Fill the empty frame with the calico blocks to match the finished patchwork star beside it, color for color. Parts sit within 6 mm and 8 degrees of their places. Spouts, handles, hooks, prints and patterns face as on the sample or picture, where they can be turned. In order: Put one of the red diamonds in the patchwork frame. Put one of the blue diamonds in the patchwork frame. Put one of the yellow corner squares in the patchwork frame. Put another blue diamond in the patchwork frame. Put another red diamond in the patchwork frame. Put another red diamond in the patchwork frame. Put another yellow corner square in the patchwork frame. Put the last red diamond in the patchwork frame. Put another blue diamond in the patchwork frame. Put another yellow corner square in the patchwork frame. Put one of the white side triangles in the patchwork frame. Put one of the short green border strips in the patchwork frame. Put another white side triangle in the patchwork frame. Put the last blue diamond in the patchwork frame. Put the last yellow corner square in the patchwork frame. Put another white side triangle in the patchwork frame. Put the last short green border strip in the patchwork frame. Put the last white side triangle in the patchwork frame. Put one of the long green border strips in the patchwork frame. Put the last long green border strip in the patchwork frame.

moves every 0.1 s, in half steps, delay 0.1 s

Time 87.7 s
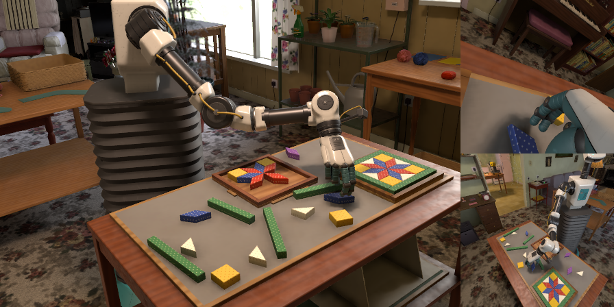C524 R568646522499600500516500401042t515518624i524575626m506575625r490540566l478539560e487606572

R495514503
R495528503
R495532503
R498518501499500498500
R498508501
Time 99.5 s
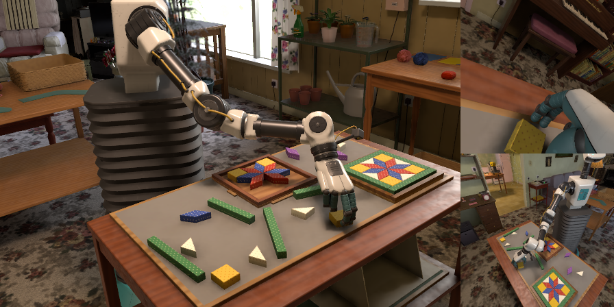C524 R562652497500600500525500403055t514512624i524582626m506582625r490540566l479539560e483601559

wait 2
R498496501t501506500i500495500m500495500
R498498501
Ri500495500m500495500
Rt500504500i500494500m500495500
Rt500504500m500495500
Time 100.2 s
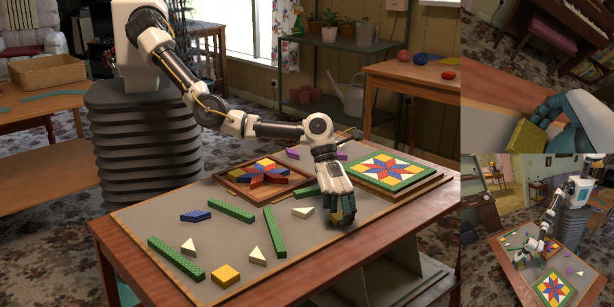C524 R562652497500600500525500403045t515517624i524577626m506577625r490540566l479539560e483601559

hold
R497490503i499499500m500499500l500500499
R498480501t500508499i499497499m500498499r500500498l500500498
R498468501t501512498i499495499m500496498r500500497l500500497
R497458503
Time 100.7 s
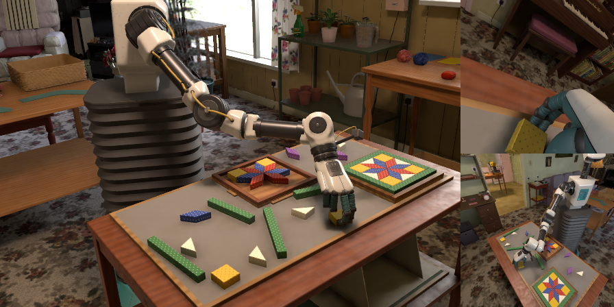C524 R562651497500600500525500403041t515518624i524574626m506574626r490540566l479539559e483601559

R490452518500498500500t501512498i500493499m500494499r500500497l501500497
R483450535500494500500r500500497
R473456557500488500500l501501498
R466464573502484501500i499493499r500500497l500500498
R459474590502482501500
